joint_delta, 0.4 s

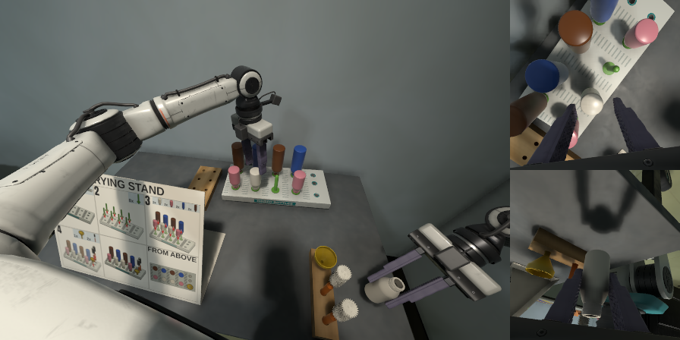R joints 49 56 -62 89 -61 93 -106, 341 -200 90, -49 61 -62, -74 -66 -7, 39. L joints 80 31 -73 74 82 -95 11, 562 177 154, 1 -10 -100, -51 -86 8, 58. Torso joints 386. Base. Head 20 44. Camera 147 28 559, 68 25 -70, 34 -94 0

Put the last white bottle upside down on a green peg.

R491456550461621515472490 L465595603569615531484500 B500500500 E500500
